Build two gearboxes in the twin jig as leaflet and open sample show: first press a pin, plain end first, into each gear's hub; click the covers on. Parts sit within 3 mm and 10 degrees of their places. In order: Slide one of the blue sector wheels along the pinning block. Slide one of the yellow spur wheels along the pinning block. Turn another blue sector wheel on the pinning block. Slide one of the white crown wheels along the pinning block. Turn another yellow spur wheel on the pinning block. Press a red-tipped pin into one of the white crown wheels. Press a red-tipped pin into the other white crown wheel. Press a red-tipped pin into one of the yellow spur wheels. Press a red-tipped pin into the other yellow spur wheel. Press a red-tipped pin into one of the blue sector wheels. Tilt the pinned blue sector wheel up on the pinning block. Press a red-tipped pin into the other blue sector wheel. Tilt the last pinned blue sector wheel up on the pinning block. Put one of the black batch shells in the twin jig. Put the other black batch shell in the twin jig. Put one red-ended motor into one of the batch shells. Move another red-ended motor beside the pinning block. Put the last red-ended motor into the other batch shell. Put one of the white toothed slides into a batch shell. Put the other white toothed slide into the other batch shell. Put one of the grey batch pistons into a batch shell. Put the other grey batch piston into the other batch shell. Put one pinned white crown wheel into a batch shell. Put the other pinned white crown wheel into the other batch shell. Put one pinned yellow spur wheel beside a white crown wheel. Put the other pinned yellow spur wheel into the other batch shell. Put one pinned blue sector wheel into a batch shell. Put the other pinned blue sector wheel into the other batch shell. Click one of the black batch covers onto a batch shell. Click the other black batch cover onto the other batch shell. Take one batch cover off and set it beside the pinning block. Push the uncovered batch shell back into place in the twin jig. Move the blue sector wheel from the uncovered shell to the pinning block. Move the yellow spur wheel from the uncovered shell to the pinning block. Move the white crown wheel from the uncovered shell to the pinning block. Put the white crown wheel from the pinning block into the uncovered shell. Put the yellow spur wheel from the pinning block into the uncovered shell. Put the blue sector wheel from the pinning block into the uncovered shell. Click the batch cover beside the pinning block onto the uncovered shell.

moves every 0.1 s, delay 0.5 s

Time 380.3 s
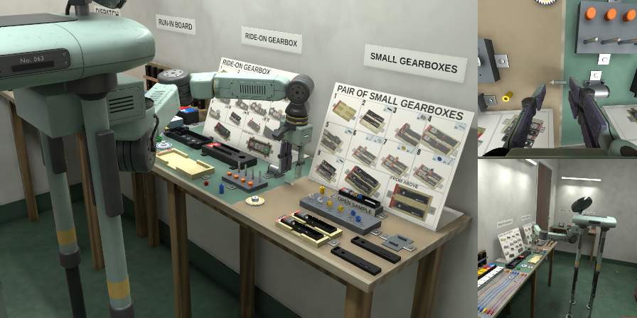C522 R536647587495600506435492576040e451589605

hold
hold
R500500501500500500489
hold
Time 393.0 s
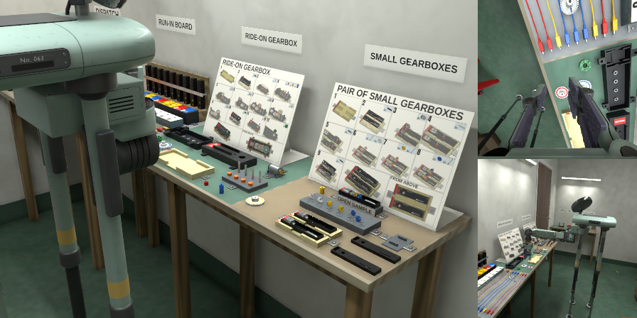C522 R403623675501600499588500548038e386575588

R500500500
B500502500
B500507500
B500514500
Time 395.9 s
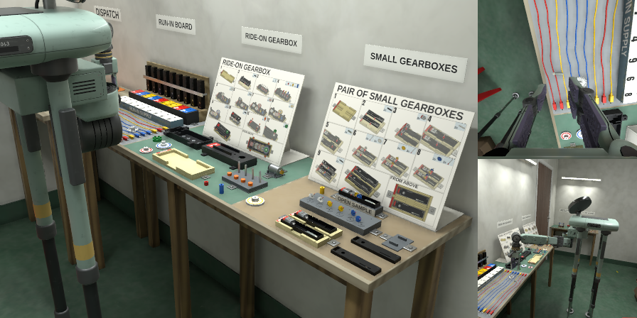C522 R372623713500600500586500551038e358575625

R503523495
R501512498501500499500
R501505499500500499500
R500500500
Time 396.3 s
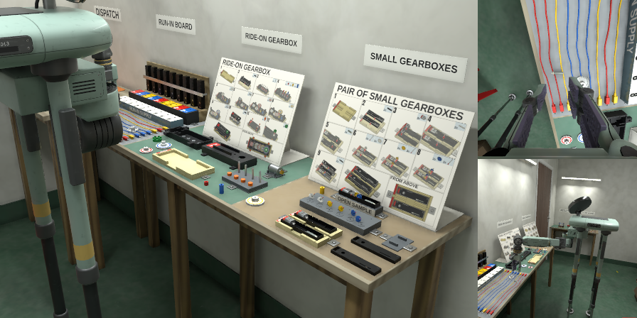C522 R374633709504600503586495551038e349580620

hold
hold
hold
hold
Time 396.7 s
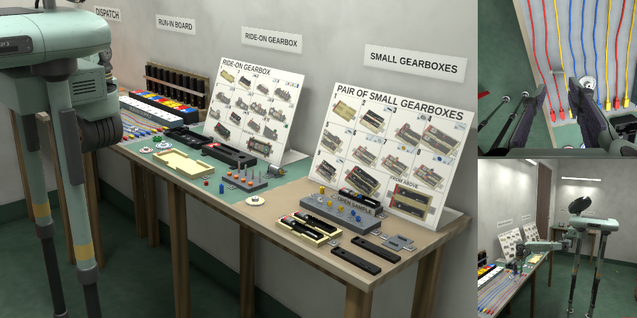C522 R375641707507600505586492551039e346583618

hold
hold
hold
R500500499
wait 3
R495507508
R491514515500501500500
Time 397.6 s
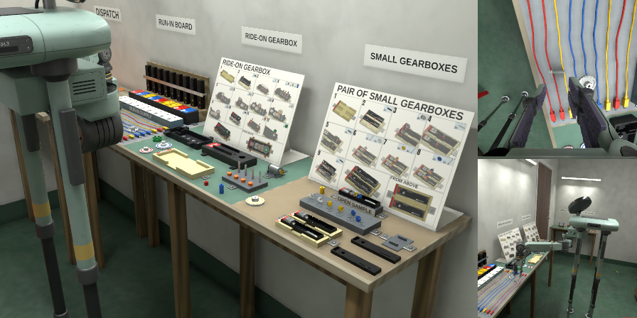C522 R375641707507600504586492551038e346583618

R492519514500502500500
R495519509
R498515505
R500512502
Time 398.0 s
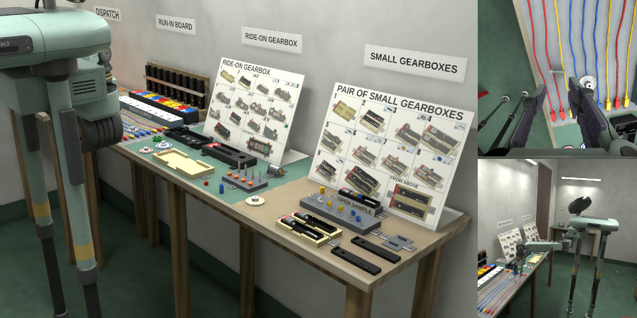C522 R374642708507600504586491551038e346584619

R501509500
R500507500
hold
R500501500
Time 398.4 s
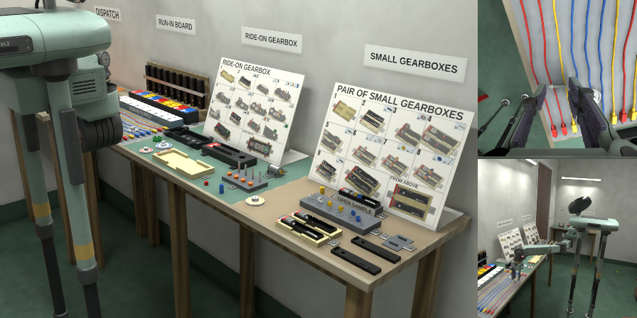C522 R372649713508600504587491549039e349589622

hold
hold
R500500500500501500491
hold
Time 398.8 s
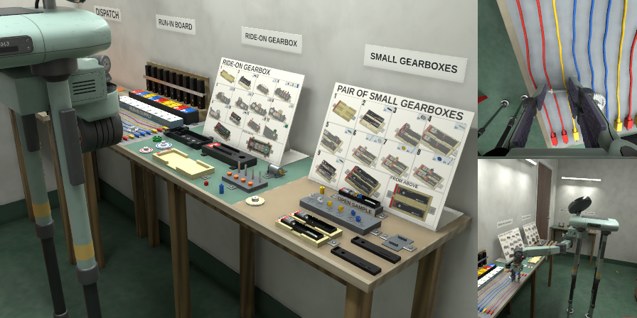C522 R372652713507600504587491549039e349590622

R500500500500500500500
hold
hold
R500500500500500500495
hold
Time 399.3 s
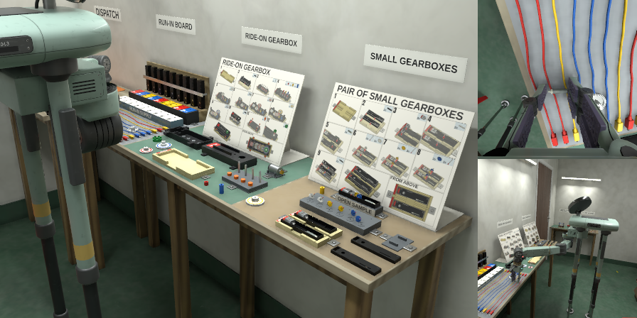C522 R372652713507600504587491549034e349590622

hold
R500484500
R501468499500501500500
R506456493501509500500
R513455486501518501500
R519457478501523501500
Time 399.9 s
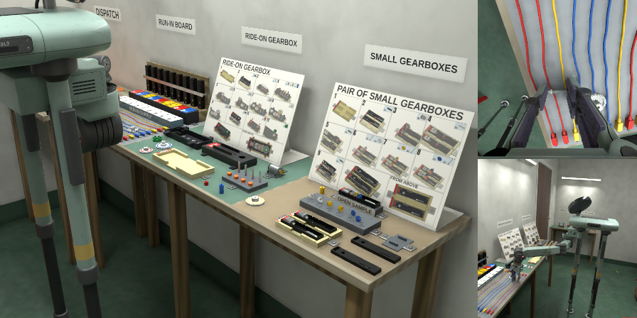C522 R372652713507600504587491549033e349590622

R526462472501525501500
R530473466500526501500
R534485462500526501500
R537494459500526501500
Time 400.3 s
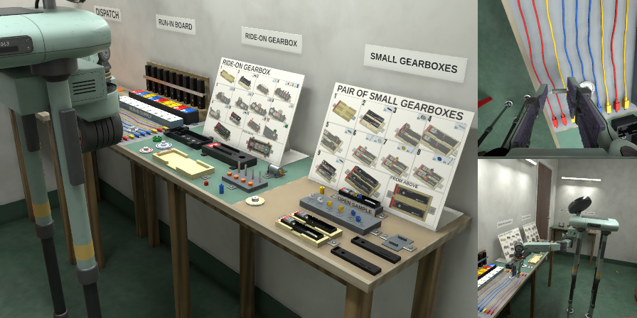C522 R374636710507600505592492537033e348582620

R537498459500526500500
R538500458500526500500
R537501458500526500500
R537501458501526500500
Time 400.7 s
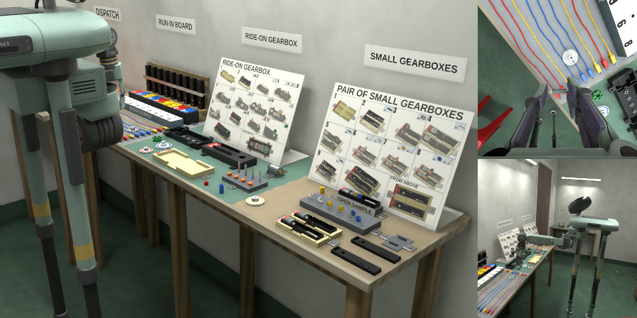C522 R387624696507600504600493501033e344575613

R537501459501526500500
R537501459500525500500
R538501458500526500500
R538500459500526500500
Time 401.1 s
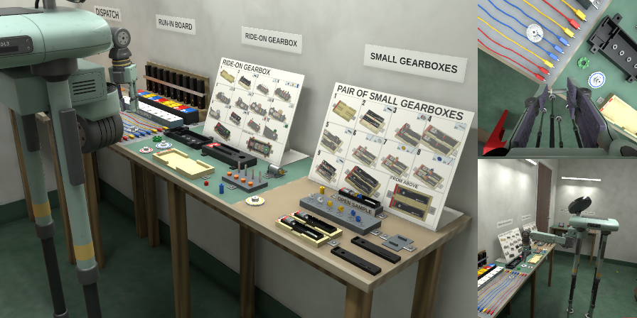C522 R402624679506600503593495465033e340573609

R538500459500526500500
R538500458501526500500
R537500459501526500500
R538500458500526500500
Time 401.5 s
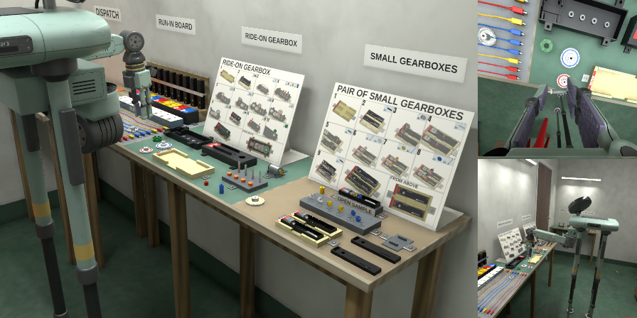C522 R417624662506600502574497433033e340573608

R538500459500525500500
R538501458500526500500
R537500459501526500500
R537500459501526500500
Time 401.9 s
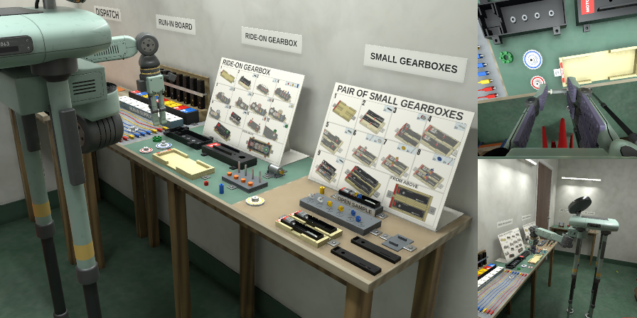C522 R433624644506600502544499410033e345573613

R537500459500526500500
R537500459500526500500
R538500458500526499500
R537500458500525499500
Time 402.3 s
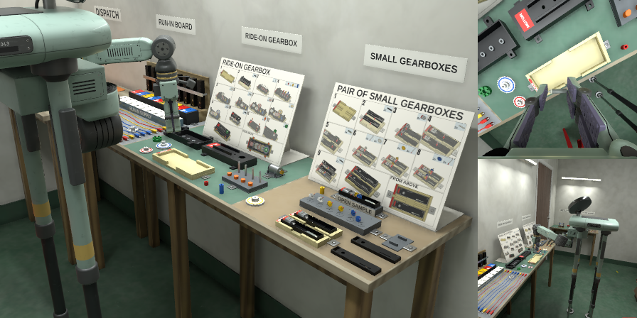C522 R449624627506600501508500400033e355572622

R536500459500525499500
R537500459501526499500
R537500460501526499500
R537500459501526500500e565509509
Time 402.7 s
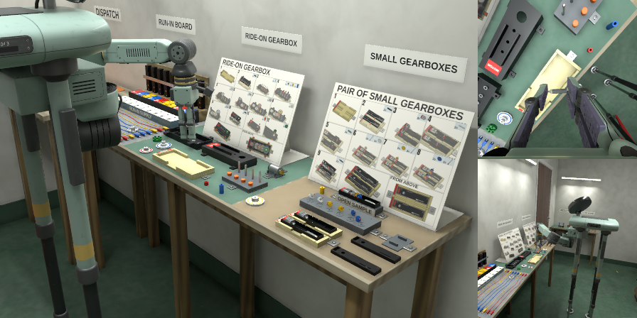C522 R464624610505600500470501405033e374570631

R537500459500525500500e569518507
R538501458500526499500e566513500
R537500459500525499500e561503491
R536500458501526499500
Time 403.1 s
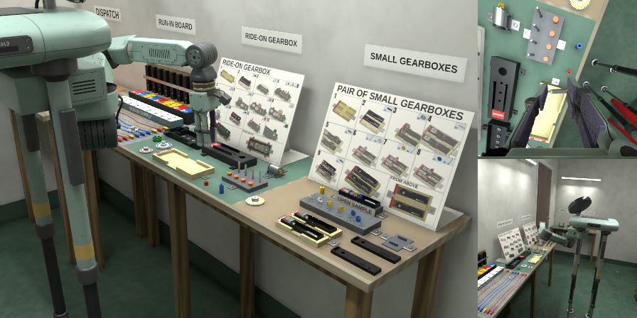C522 R480624592505600499437503422033e397568636

R536500460501525499500
R537500459500525498500
R537500459500525498500
R537500459500526499500
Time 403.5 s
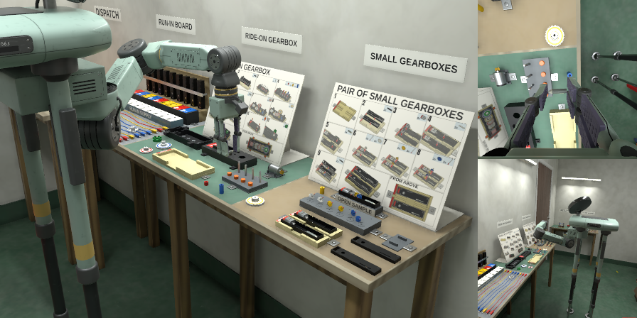C522 R495624575505600498413503451033e425572636

R537500459501526499500
R537500459501526498500
R537500459500526498500
R537500459500526498500
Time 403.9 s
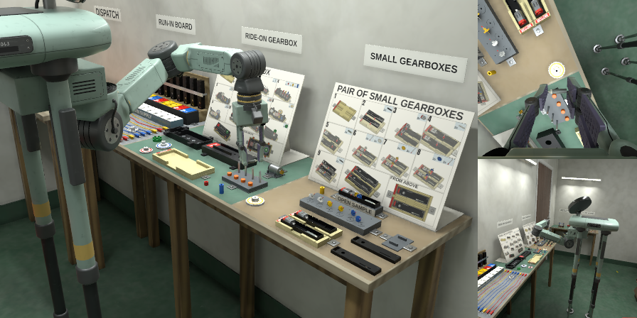C522 R511624558505600497401504485033e449573627

R538500459500526498500
R538502460500525498500
R537506461500525498500e528503457
R532516466500524498500
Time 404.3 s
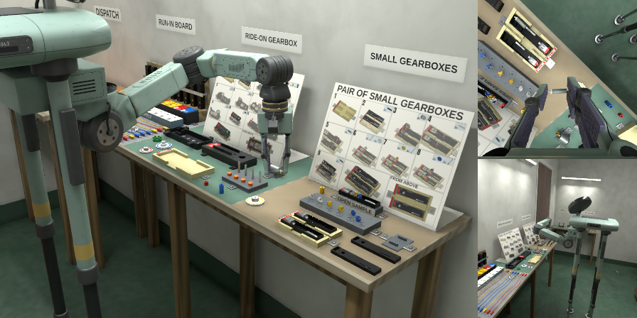C522 R526624540504600497403505523033e468575613

R526524472500523498500
R517526484500516498500
R509522493500510498500
R503511499500504499500
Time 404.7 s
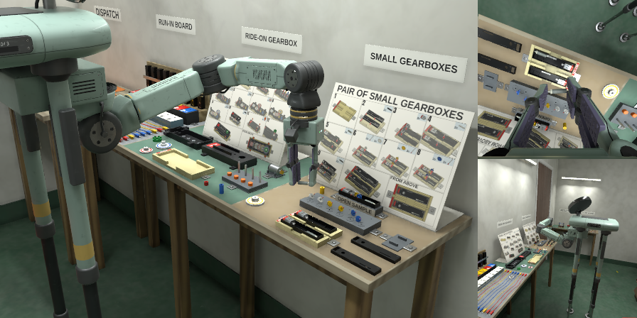C522 R541625523503600495418505557033e482577595

R500504501
hold
hold
hold
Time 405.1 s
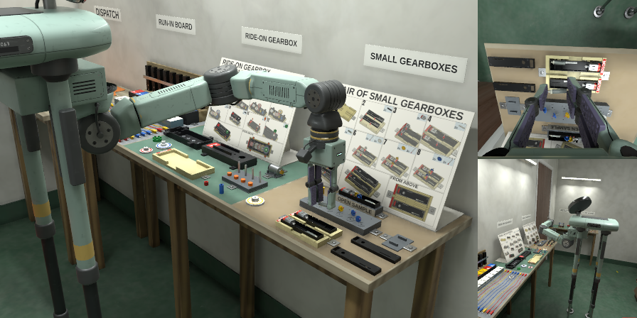C522 R549635515504600495435506575033e488582586

hold
R501509501
R502518501500501500500
R502522501
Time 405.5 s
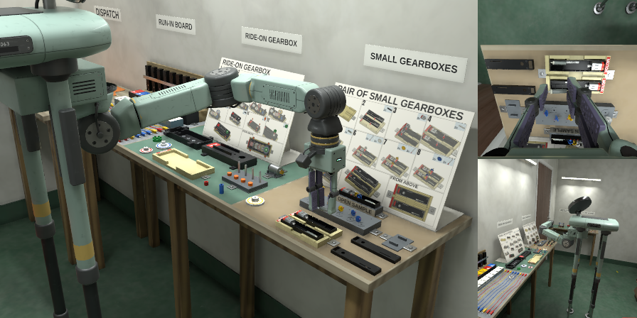C522 R549636515504600495435507576033e488583586

R501518501
R500511501
hold
hold
hold
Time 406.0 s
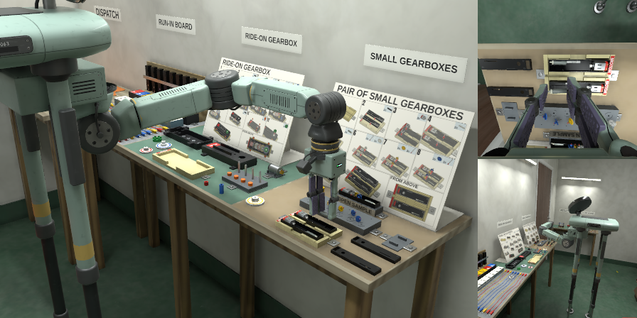C522 R550642515504600495436506577033e488586587

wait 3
R501504499500499500500
R502509498500498500500
R501511499500498500500
R500508500
R499504501
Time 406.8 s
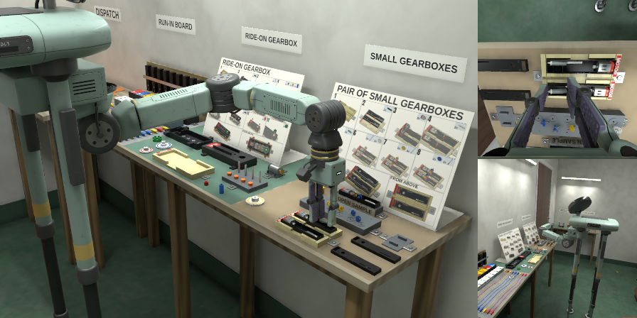C522 R550645515504600495436507577033e488587587

R499502502
hold
hold
R500500500500500500510
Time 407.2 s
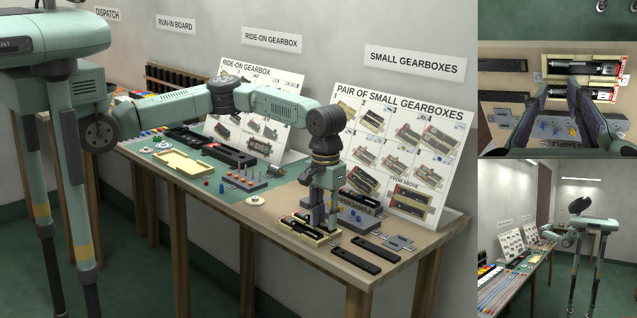C522 R550648515504600495434506575033e489589587

R500500500500500500505
hold
hold
R500499500
